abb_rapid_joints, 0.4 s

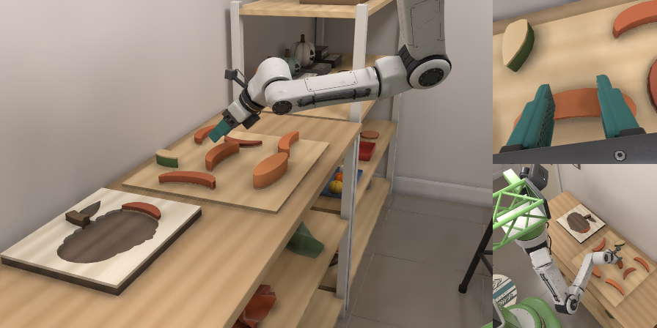R joints -78 -42 50 112 2 -47 -136, 784 -111 84, 70 3 -71, 4 -100 0, 45. Torso joints 536. Base. Camera 106 981 540, 44 -81 -39, -88 -47 -2
MoveAbsJ [-78.3,-41.7,49.9,111.9,1.5,-46.8,-136.4], vmax, fine, tool0;
g_MoveTo 45.1;
Set_torso [535.6];
Set_base [0.0,0.0,0.0];

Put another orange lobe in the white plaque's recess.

MoveAbsJ [-79.2,-52.0,54.0,105.3,14.1,-32.5,-141.3], vmax, fine, tool0;
Set_base [0.0,-0.1,0.0];
